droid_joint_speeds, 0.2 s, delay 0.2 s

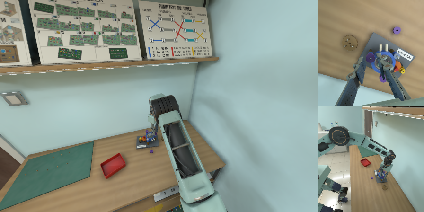R joints -18 57 -13 64 12 60 135, 655 125 896, 0 0 -100, -77 64 0, 31. Torso joints 376. Base. Camera 10 130 1535, 85 -5 -52, -6 -100 0

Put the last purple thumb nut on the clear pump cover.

[0.13, -0.22, 0.38, 0.41, -0.35, -0.25, -1.58, 0.74, 0.000, 0.000, 0.000, 0.00]
